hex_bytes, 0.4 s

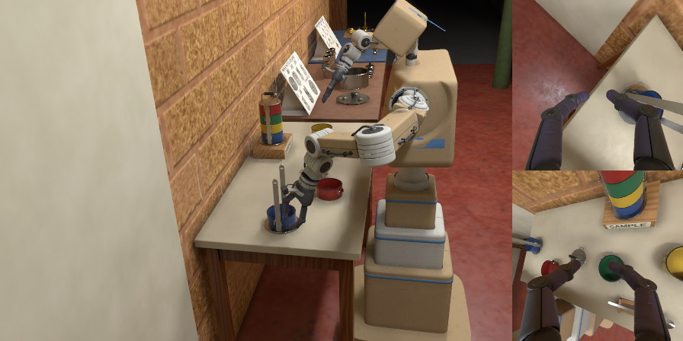R 244 727 2156, -56 76 -32, 12 45 88, 42, tips 0 -34 146, 0 24 147. L 31 862 1376, -42 90 7, -44 -28 85, 25, tips 0 21 145, 0 -20 146. Base. Camera 1722, -4 44 90, 100 9 0

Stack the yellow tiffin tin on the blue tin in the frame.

72BC678A15E87BCBAED568008597F48007A37ED8037FC803800800800CC7800800800800800800800800800
